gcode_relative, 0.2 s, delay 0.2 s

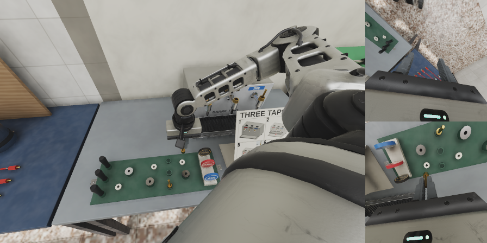R 327 -258 885, 0 1 -100, 57 82 1, 7. L 320 329 1159, 1 0 -100, 0 100 0, 61. Base. Head -42 47. Camera 100 -53 1346, 51 -45 -73, -66 -75 0

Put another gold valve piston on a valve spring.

T1 G91 G1 X0.0 Y-44.4 Z20.9 A0.0 B0.0 C0.0 S0.0
